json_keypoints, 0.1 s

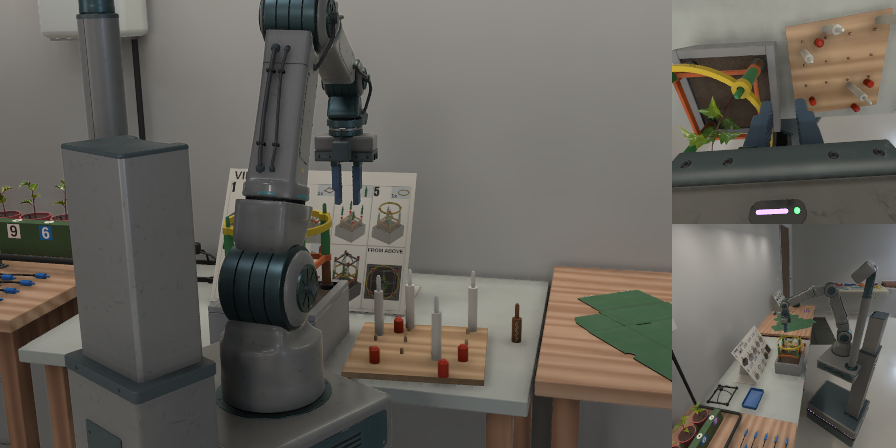R 469 243 1029, 0 0 -100, 49 -87 0, 24. Base. Camera -651 -845 1367, 69 69 -24, 70 -71 -3
{"arm": {"points": [468.7, 243.2, 1149.2, 458.1, 262.3, 1029.2, 480.0, 223.6, 1029.3]}, "base": [0.0, 0.0, 0.000]}

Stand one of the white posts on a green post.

{"arm": {"points": [498.2, 215.5, 1095.1, 487.4, 234.5, 975.0, 509.6, 196.0, 975.2]}, "base": [-0.2, 0.0, 0.000]}
